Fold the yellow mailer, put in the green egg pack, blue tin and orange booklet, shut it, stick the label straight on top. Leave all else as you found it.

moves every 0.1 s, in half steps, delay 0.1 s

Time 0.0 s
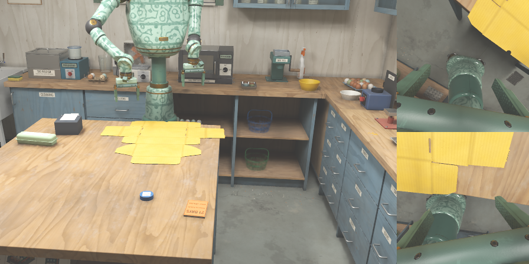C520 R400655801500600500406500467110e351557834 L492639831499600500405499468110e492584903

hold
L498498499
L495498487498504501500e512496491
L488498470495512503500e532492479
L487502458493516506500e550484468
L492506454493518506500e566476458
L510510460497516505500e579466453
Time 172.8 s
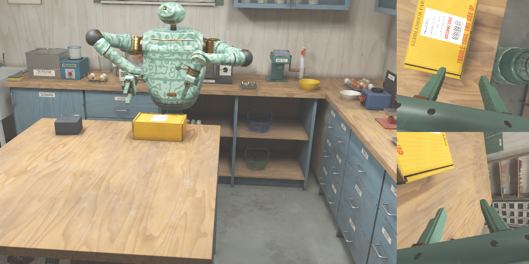C520 R404642769493544411496410456060e355569814 L479639768463593503508500600059e562591802

hold
hold
hold
hold
hold
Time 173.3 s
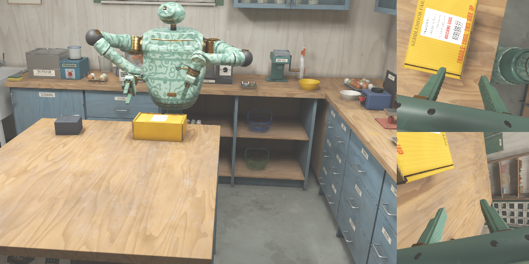C520 R404642769493544411496410456060e355569814 L479639768463593503508500600059e562591802

done
